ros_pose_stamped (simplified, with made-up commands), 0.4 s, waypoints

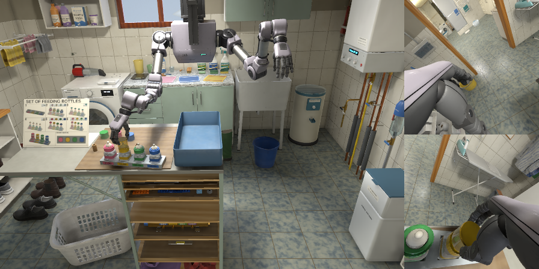R 662 -379 146, 0 0 -100, 82 -57 0, 45, tips 14 16 124, 23 76 125, 5 77 126, -12 43 56, -28 40 51. L 593 425 471, 0 0 -100, -100 0 0, 96, tips 15 12 123, 26 -105 124, 5 -106 125, -16 -106 122, -40 -102 103. Base. Camera 1954 79 851, -88 -2 -47, -1 100 -3
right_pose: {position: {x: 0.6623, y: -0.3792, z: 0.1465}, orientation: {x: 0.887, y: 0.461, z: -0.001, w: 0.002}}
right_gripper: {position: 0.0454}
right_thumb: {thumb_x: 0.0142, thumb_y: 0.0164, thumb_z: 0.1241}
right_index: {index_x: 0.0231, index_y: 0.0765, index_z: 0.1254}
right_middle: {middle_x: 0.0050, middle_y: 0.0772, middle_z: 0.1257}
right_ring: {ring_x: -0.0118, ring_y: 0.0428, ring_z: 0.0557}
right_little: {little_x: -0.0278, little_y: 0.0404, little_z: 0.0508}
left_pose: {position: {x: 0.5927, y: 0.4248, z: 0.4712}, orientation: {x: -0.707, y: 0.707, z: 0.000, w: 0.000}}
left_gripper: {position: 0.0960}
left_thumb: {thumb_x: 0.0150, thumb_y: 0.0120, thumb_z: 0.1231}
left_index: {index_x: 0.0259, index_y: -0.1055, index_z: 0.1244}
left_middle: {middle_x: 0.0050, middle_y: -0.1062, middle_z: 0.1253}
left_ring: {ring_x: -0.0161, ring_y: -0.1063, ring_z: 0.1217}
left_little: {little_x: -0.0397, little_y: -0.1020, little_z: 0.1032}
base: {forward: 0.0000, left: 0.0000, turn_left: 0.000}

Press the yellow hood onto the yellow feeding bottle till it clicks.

right_pose: {position: {x: 0.6613, y: -0.3788, z: 0.1265}, orientation: {x: 0.885, y: 0.465, z: -0.001, w: 0.002}}
right_gripper: {position: 0.0304}
right_thumb: {thumb_x: 0.0202, thumb_y: 0.0535, thumb_z: 0.1131}
right_index: {index_x: 0.0212, index_y: 0.0571, index_z: 0.1214}
right_middle: {middle_x: 0.0050, middle_y: 0.0581, middle_z: 0.1195}
right_ring: {ring_x: -0.0117, ring_y: 0.0428, ring_z: 0.0556}
right_little: {little_x: -0.0274, little_y: 0.0397, little_z: 0.0516}
left_pose: {position: {x: 0.5926, y: 0.4248, z: 0.4712}, orientation: {x: -0.707, y: 0.707, z: 0.000, w: 0.000}}
left_thumb: {thumb_x: 0.0150, thumb_y: 0.0119, thumb_z: 0.1231}
left_index: {index_x: 0.0259, index_y: -0.1054, index_z: 0.1244}
base: {forward: -0.0001, left: 0.0001, turn_left: 0.000}
